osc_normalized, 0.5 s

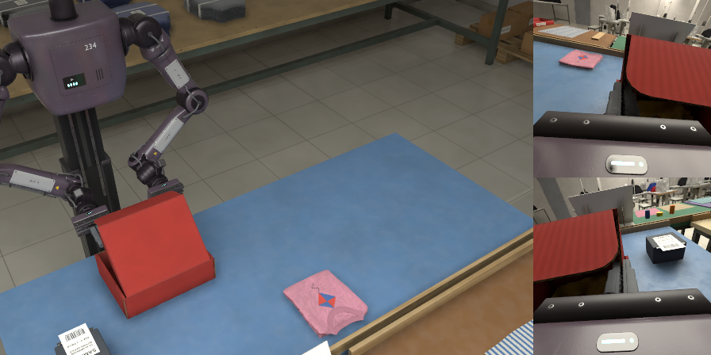R 416 -128 170, 99 -7 -14, -8 -99 -7, 3. L 419 133 170, 99 6 -14, 7 -99 7, 3. Base. Camera 1748 -429 1350, -67 45 -60, 56 83 -1

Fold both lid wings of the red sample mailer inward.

[-0.066, 0.000, -0.149, -0.002, -0.210, -0.004, 0.93, -0.063, 0.002, -0.149, 0.002, -0.220, -0.002, 0.93, 0.000, 0.000, 0.000]
